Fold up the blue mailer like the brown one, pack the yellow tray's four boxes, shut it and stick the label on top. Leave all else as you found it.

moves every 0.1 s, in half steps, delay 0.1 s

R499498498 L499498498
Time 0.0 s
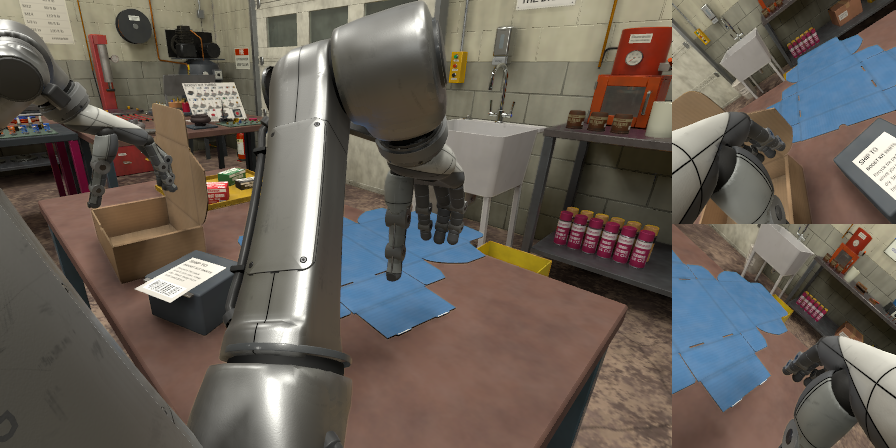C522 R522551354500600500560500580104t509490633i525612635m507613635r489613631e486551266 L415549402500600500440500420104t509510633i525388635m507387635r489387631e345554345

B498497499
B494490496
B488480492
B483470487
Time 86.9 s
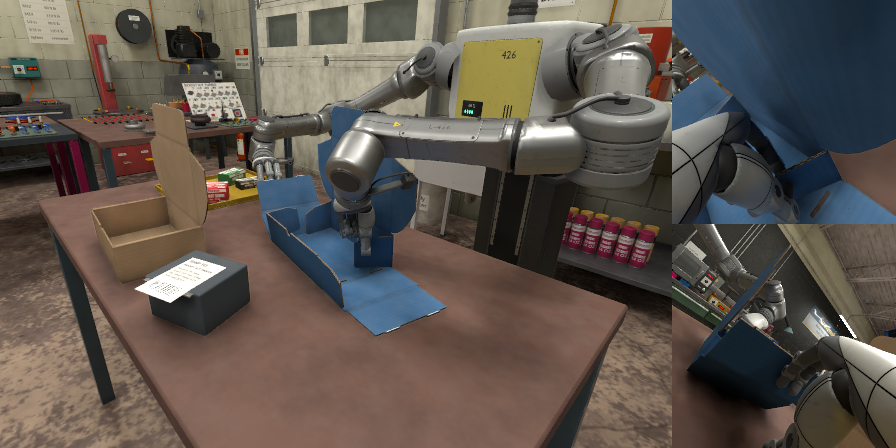C522 R460580490516574435518433428059t513513634i526588636m506589635r489544572e502543601 L513586422514599499513497401000t518457621i520444622m507452568r489454560e588521374

R548476425500474500500m501500500e470500441 Lt503473487
R547480427500474500500e472504437 Lt503473487
R547486429500476500500e475506436 Lt503473487
R544492433502480500500 Lt503473487
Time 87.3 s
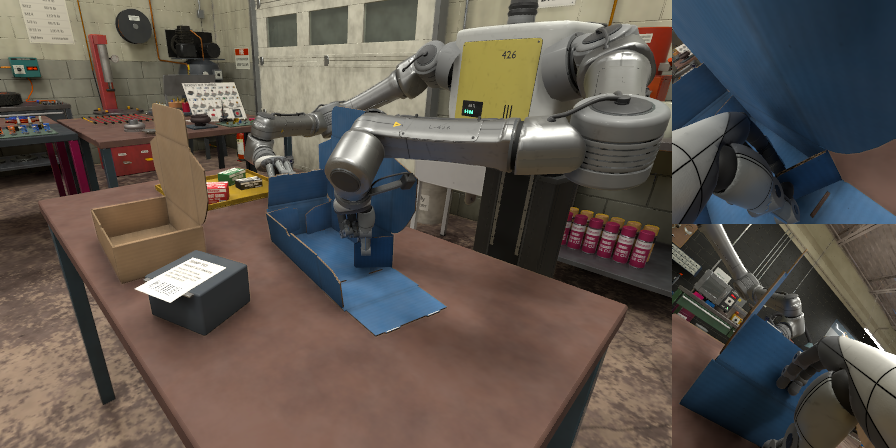C522 R470575475528574439531433432059t513513634i525587635m507589635r489544572e496543590 L513586422514599499513497401000t518457621i520444622m507452568r489454560e588521374

R540498438505486503500i501505500 Lt503473487
R534504447513492507500i501507500 Lt503473487
R527508457521498514500 Lt503473487
R517510473529500518500i500501500m499501501 Lt503473487
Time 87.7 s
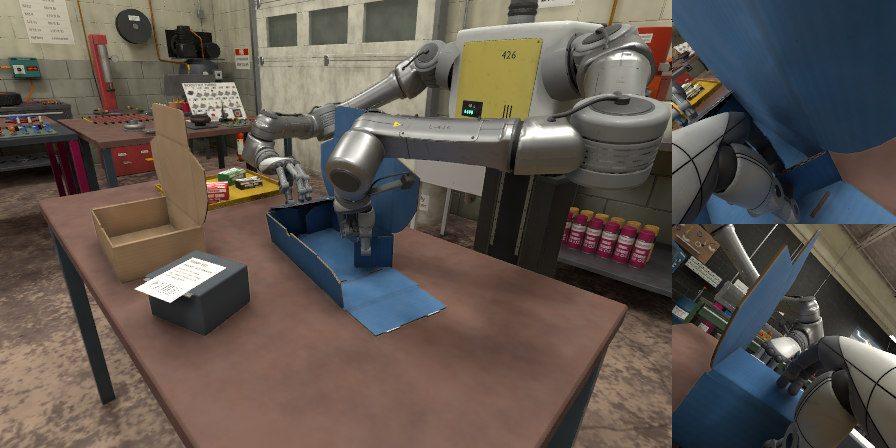C522 R478574463533577445539436434059t513513634i526589635m507588635r489544572e492543579 L513586422514599499513497401000t518457621i520444622m507452568r489454560e588521374

R511510482532500518500i500499500e468442482 Lt503473487
R510512486534500519500 Lt503473487
R508512485534500521500 Lt503473487
R507514487534500521500t500503500 Lt503473487
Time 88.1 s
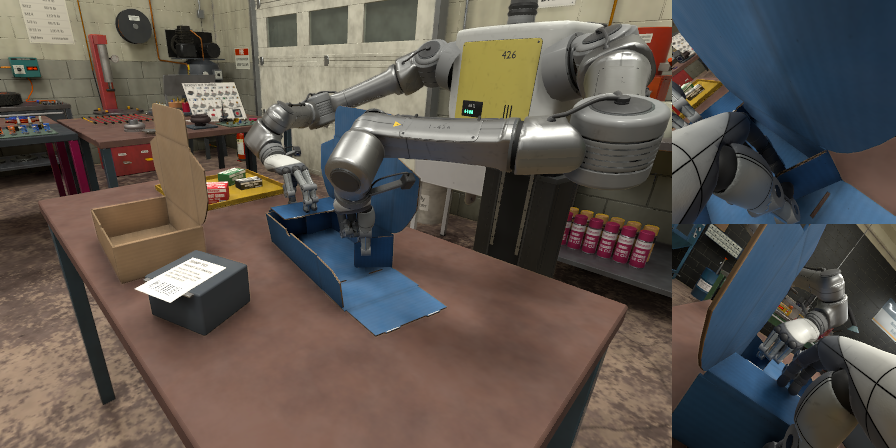C522 R480577460522591464546458422062t512511634i526589635m506589635r489544572e486532576 L513586422514599499513497401000t518457621i520444622m507452568r489454560e588521374

R507514489534500521500 Lt503473487
R506514491534500521500 Lt503473487
R506514491530500520500t501504500m501499500 Lt503473487
R503510495519502513500t501504501 Lt503473487
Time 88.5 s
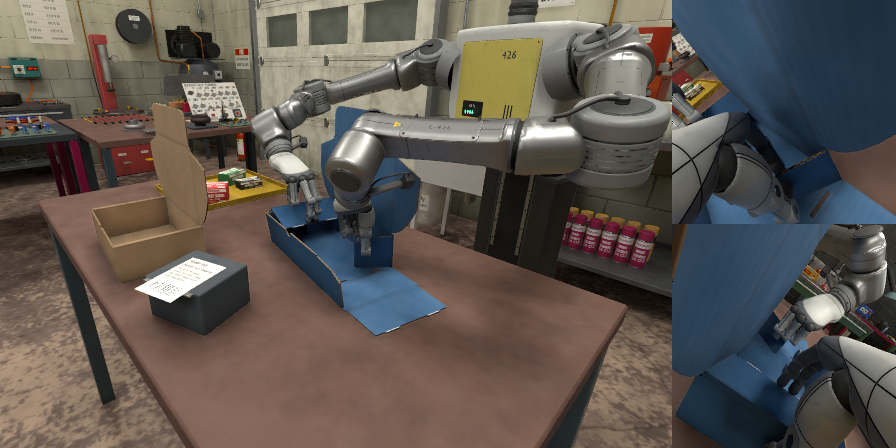C522 R481580458508599487551485415062t512511634i526589635m506589635r489544572e481523568 L513586422514599499514497401000t518457621i520444622m507452568r489454560e588521374

Rt501504501 Lt503473487
R500502500502500500500t501505501 Lt503473487
Lt503473487
Rt500503500i499498501m500498500r500500499 Lt503473487
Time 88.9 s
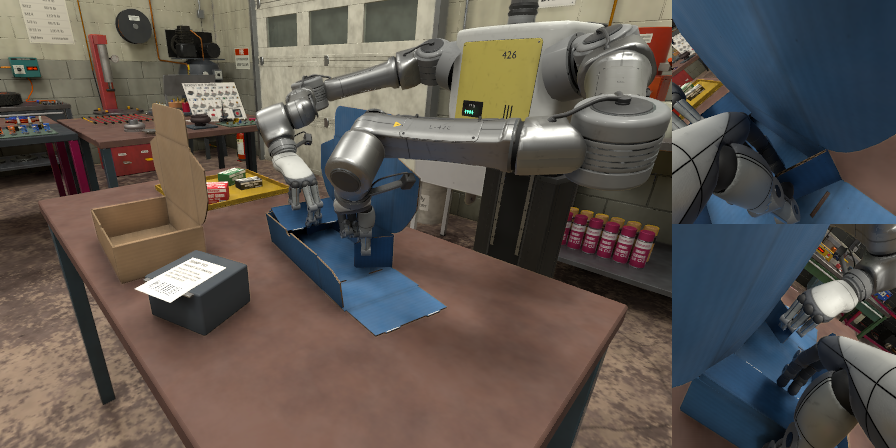C522 R481581458502600496551495414061t512512634i526589635m507589635r489544572e480520565 L513586422514599499514497401000t518457621i520444622m507452568r489454560e588521374

R502504499t500507499i499495500m500496499r500500498 Lt503473487
R500508498505500503500t500506499r500500497 Lt503473487
R499510498513500507500t500507499e495488480 Lt503473487
R498512500516500508500t500506499i500498500e493484471 Lt503473487
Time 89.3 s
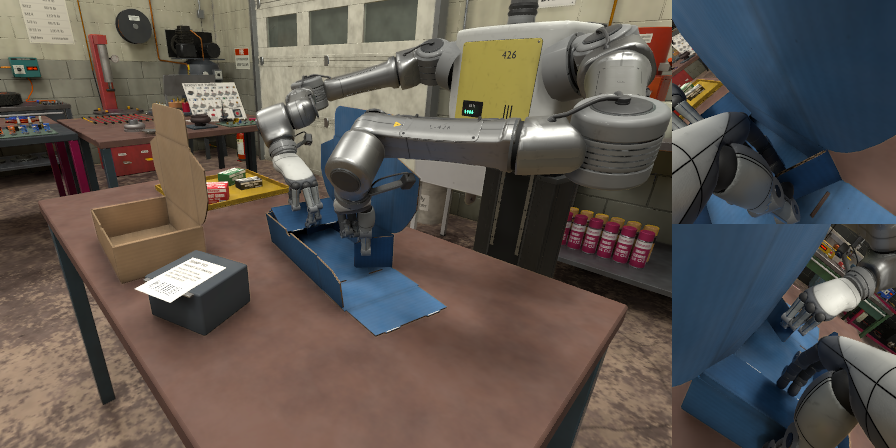C522 R481581458501600498551498414058t512513634i525587635m507587635r489544569e480520565 L513586422514599499514497401000t518457621i520444622m507452568r489454560e588521374

R498512500516500508500t500508500i500496500m499497501r500500499 Lt503473487
R498512500514500510500t500507500m499496501 L506518500t503473487
R500510500514500510500t500506500i500496500m500496500 L506514501t503473487
R500506502t499507499i500495499m500496499 L505510503t503473487
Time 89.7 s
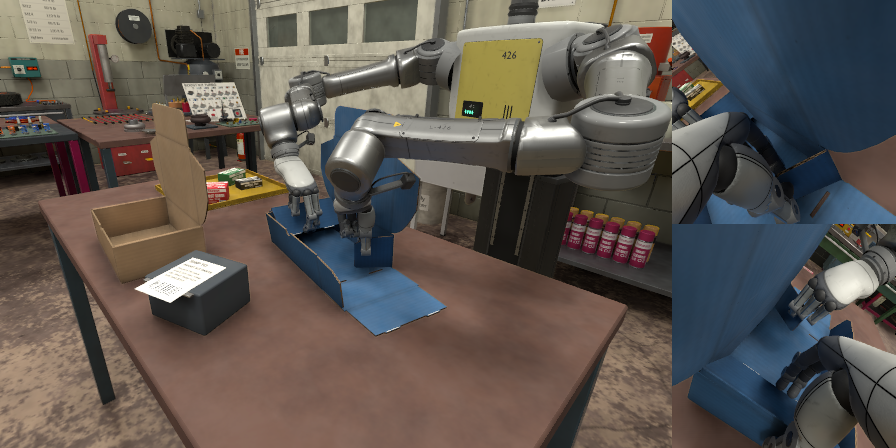C522 R480584459494599509551511415051t513517634i526584635m507584635r489544568e479517560 L513585422514599499513497401000t518457621i520444622m507452568r489454560e588521374

R499506504t499509499i500495499m500495499 L505506503t503473487
R499506506t499510499i500495500r500501499 L505502503t503473487e496496501
R499504506t499511499i499495500m500495500 L505500503t503473487
R499504506t499511498i499494499m500494499r500501498 L503500503t503473487
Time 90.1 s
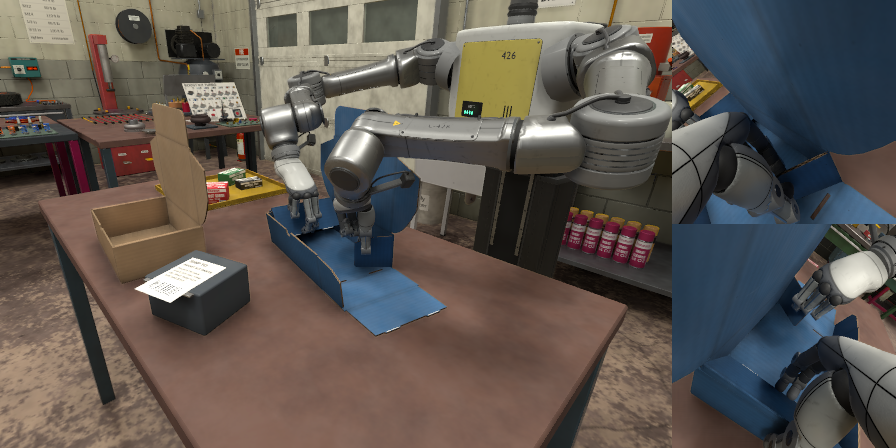C522 R480584459493599512551514415046t514520634i526581635m507581635r489544568e478517559 L514585423515599499513497401000t518457622i520444623m507452567r489454560e588521373

R499506506t499512498i499492499m500493499 Lt503473487i505523484
R499506506t499513498i499491499m500492499 Lt503473486
R499506506t498514498m500491498 Lt503473486
R498504508t498515498i499491499m500490498r500500499 Lt503473486i505523483
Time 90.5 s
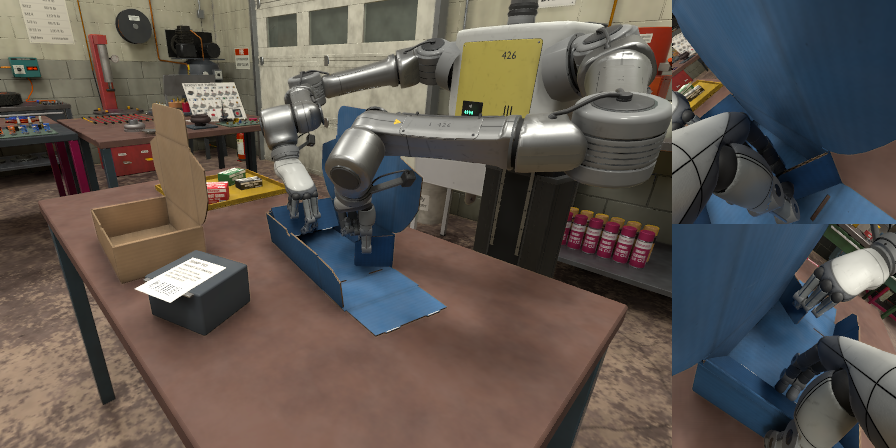C522 R479585460493599512551514415041t514523634i526580635m507580635r489545566e479517559 L514585423514599499513497401000t518457622i520443623m507452567r489454560e588520373

R498504508t498516497i499490498m499489497 Lt503473486
R498504508t498516497i499489498m499488497 Lt503473486
Rt498517496i499488498m499488496r500500499 Lt503473486
R499502506t498518496m500487496 Lt503473486
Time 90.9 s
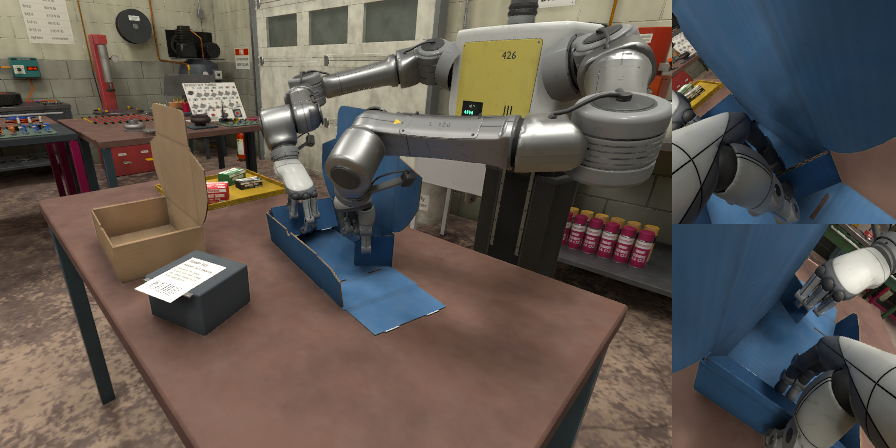C522 R479585460493599512551514415039t514524634i525579635m507580636r489545565e479517560 L514585423514599499513497401000t519457622i520443623m507452567r489454560e588520373

R499502506t497519496 Lt503473486
R498500508t497519495i499488497m500486495r500500499 Lt503473486
Rt497520495i499487497 Lt503473486
R499500506t497521494i499486497m499485495 Lt503473486
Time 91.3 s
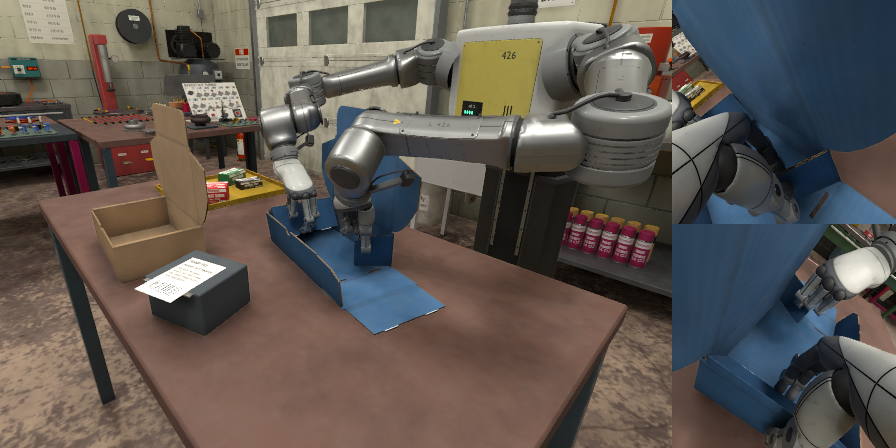C522 R479585461493599512551514415038t514525634i526579635m507580636r489545564e479517560 L513585423514599499513497401000t519456622i520443623m507452567r489454560e588520373

R497500505t497521494m499484494r500501499 Lt503474486
Rt497522494i498485497 Lt503474486
Rt497523493m499483493 Lt503474486
Rt496523493i498484496m499482493r500500499 Lt503473486
Rt496524493 Lt503473486
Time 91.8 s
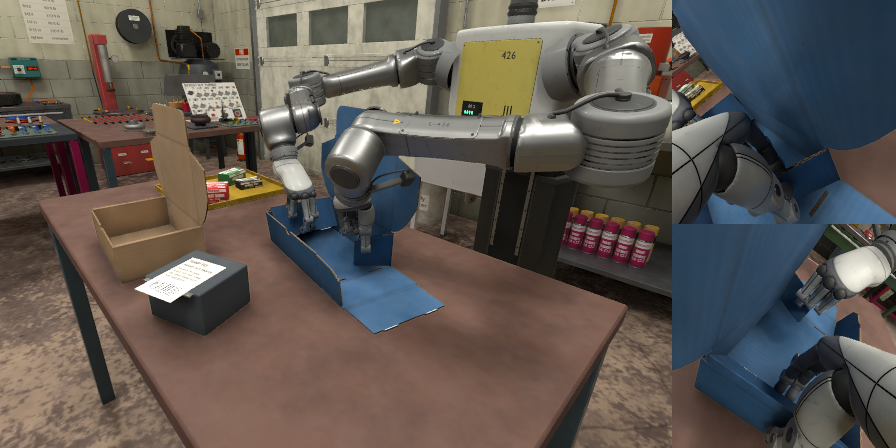C522 R478585462493599512551514415037t515526633i526579635m507580636r489546563e479517561 L513585423514599499514497401000t519457622i520443623m507452567r489454560e588520373

R500498502498500500500t496525493i498483496m499481493 Lt503474486
R499494504491500494500t496526492 Lt503474486i505524483
R496490507483500487500t496527491i498482495m499480492r500501499 Lt503474486
R496488509477500484500t496528490m499479491 Lt503474486
R496486509476502482500t496528490i498482495m499478490 Lt503474486
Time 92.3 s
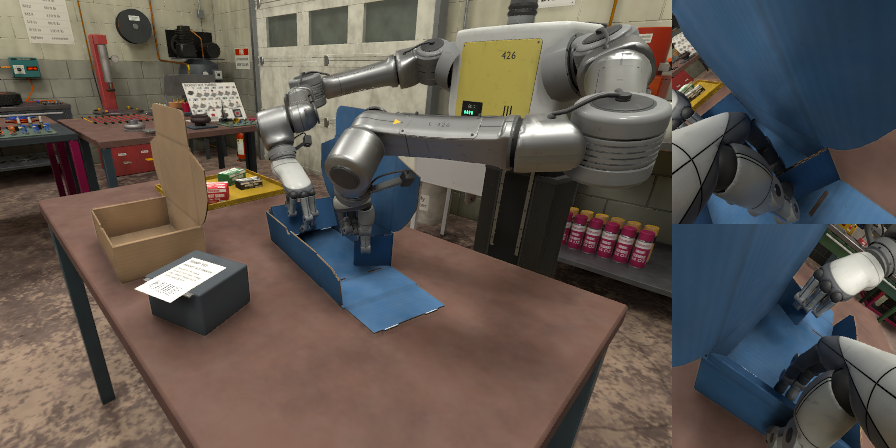C522 R478585462497600507551508415036t515527633i526578635m507580637r489546562e479518563 L513585423514599499514497401000t519457622i520443623m507452567r489454560e588520373

R494486507476502482500t496528491i498481495m499477490 Lt503474486
R495484505475500483500t496531490m499477489r500500499 Lt503474487
R497488503483500487500t497533488i499484496m499483493 Lt503473486
Rt497535487 Lt503473486
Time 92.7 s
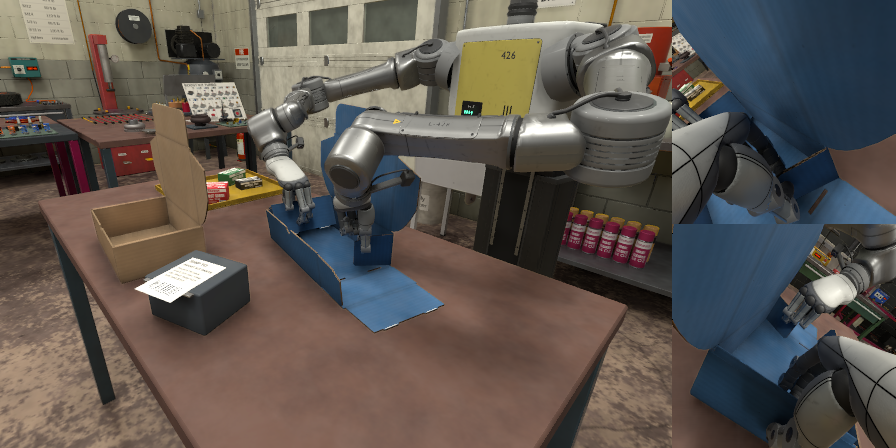C522 R478583462508599492551489415024t515529633i525569633m506569632r489547561e481522570 L513585423514599499514497401000t519457622i520443623m507452567r489454560e588520373

Rt496535487i499487496m500487496 Lt503473486
Rt496536486i498486496m500486495 Lt503474486
Rt496536486m500485495 Lt503474486
Rt496536485 Lt503474486
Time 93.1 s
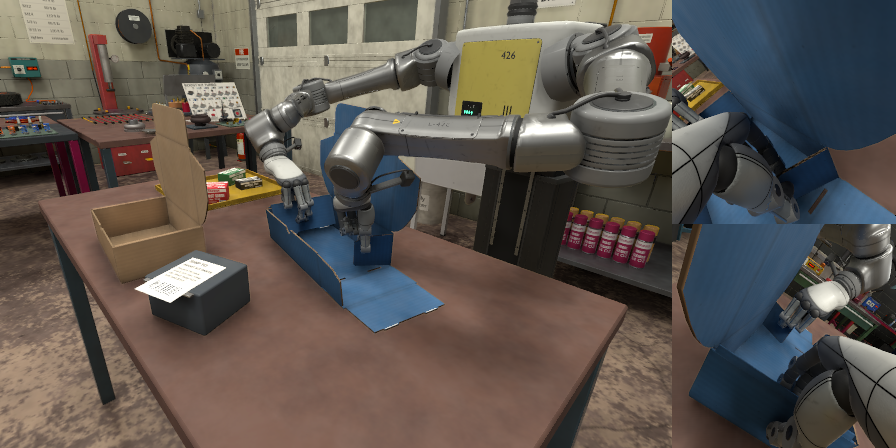C522 R477583463511599489551485415022t515530633i526568634m507568633r489547560e481523571 L513585423514599499513497401000t519457622i520443623m507452567r489454560e588520373

R504498499t495536485i498486495 Lt503473486
R506498500t495536485 Lt503473486
Rt495536485 Lt503473486
Rt495536485 Lt503474486
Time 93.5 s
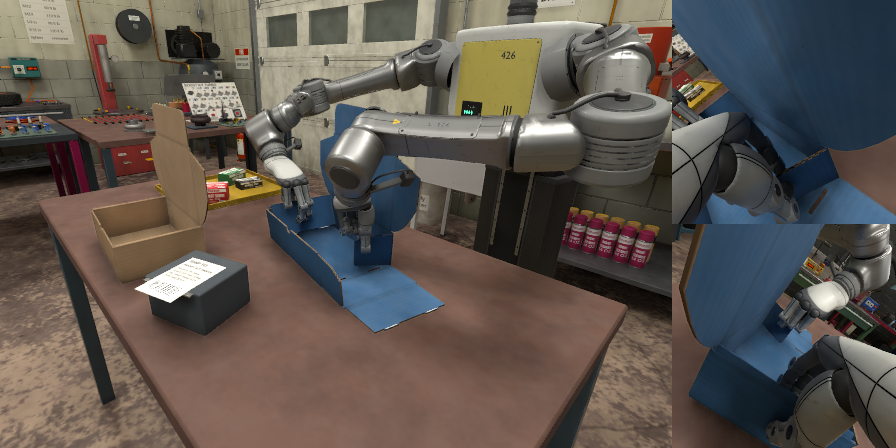C522 R478582463511599489550485415021t515530633i526567634m507567634r489547560e481523571 L513585423514599499513497401000t519457622i520443623m507452567r489454560e588520373

Rt494536485 Lt503474486
Rt494536485 Lt503474486
Rt494536485 Lt501486494i502513492
Rt494536485 L504502501500500500500t500499500i500501500
Rt493536485 Lt500501500i499500500
Rt493536485m499487494 Lt500501500i499499500
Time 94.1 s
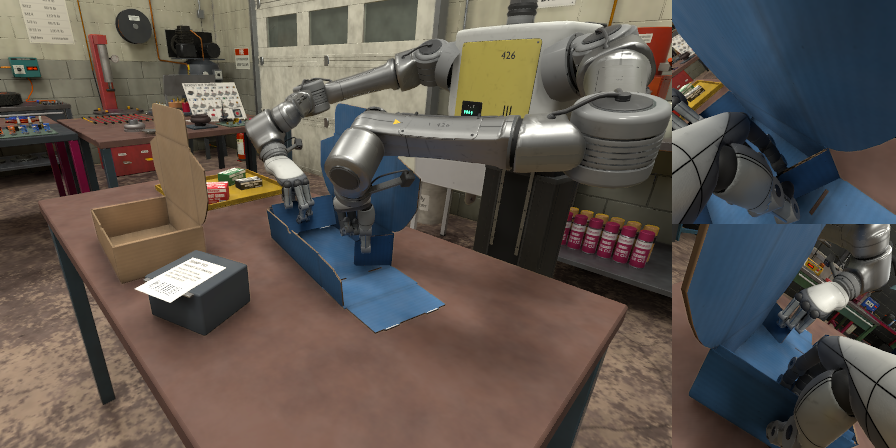C522 R478583463511599489550485415021t515530633i526567634m507567634r489547560e482523571 L513585423514599499513497401000t518457622i521443623m507452567r489454560e588520373

Rt493536485 L502502500t500501500i500499500
Rt493536485 Li500498500
Rt492535485 L501486496t499505500i499495500m500500501r500500501
Rt492535485 L502464484500498500500t498509500i498490500m500501506r500502505
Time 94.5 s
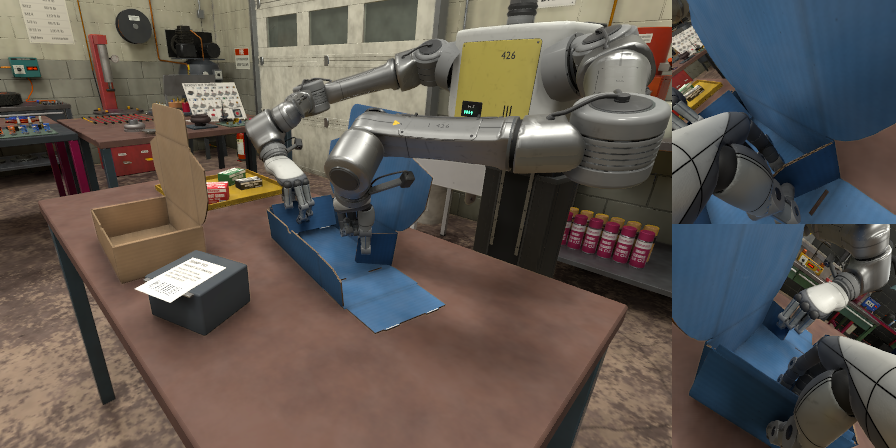C522 R478583463511599489550485415021t515531633i526567634m507567634r489547560e481523571 L513585423515599499513497401000t518459622i520441623m507452568r489454560e588520373

Rt492535485 L502446474500486500500t498512500i498488500m500502508r500503507
Rt492535485 L504440474500468500500t498511500i498488500m500501509r500503507
Rt492535485 L503444472501458502500t498511500i498489500m499500507r500501506
Rt492535485 L496450466507458506500t499510500i499490500r500500504
